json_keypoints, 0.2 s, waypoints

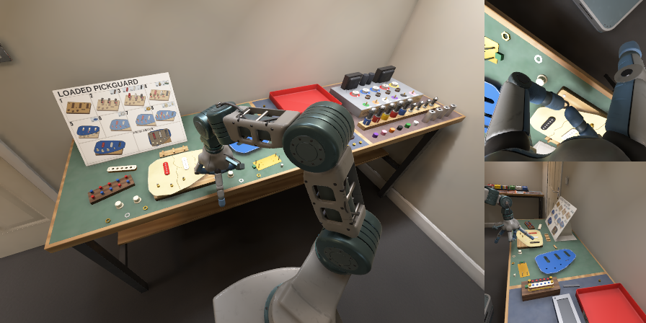R 512 119 62, 14 -1 -99, 4 100 0, 7, tips 0 -15 127, 117 0 144, 0 12 127, -118 0 143. Base. Head -13 47. Camera 18 144 647, 67 -16 -73, -23 -97 0
{"arm": {"points": [495.3, 120.0, 180.5, 511.7, 105.6, 61.7, 512.8, 133.0, 61.7], "thumb": [0.0, -14.7, 126.6], "index": [117.1, 0.0, 143.7], "middle": [0.0, 11.8, 126.8], "ring": [-118.3, 0.0, 143.3]}, "base": [0.0, 0.0, 0.000], "head": [-0.230, 0.813]}

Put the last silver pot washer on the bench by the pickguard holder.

{"arm": {"points": [492.5, 99.3, 117.2, 505.8, 86.3, -2.0, 506.7, 110.3, -2.1], "thumb": [0.0, -13.4, 125.9], "index": [116.8, 0.0, 143.9], "middle": [0.0, 10.0, 125.1], "ring": [-118.4, 0.0, 142.8]}}
